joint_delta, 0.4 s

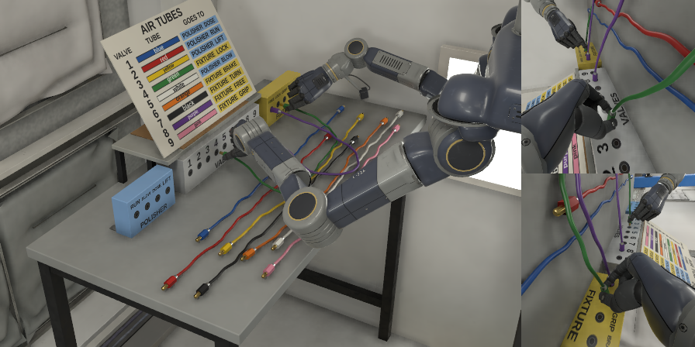R joints 44 53 -46 58 84 -63 -123, 680 -284 55, 76 1 -65, -1 100 0, 2, tips 15 35 124, 16 58 125, 7 45 63, -10 43 55, -22 42 50. L joints 25 59 -70 66 72 -37 -85, 684 34 54, 76 -3 -65, 4 100 0, 2, tips 15 -35 124, 16 -58 126, 6 -45 62, -10 -43 55, -22 -42 51. Torso joints 594. Base. Camera -170 1330 933, 44 -74 -52, -87 -50 -1

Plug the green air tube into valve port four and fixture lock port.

R498501500498500500500498t502513495i502487495m500500500r500500500l500500500 L500500500500499500501498t503485495i502514495m500500500r500500500l500500500 B500500500
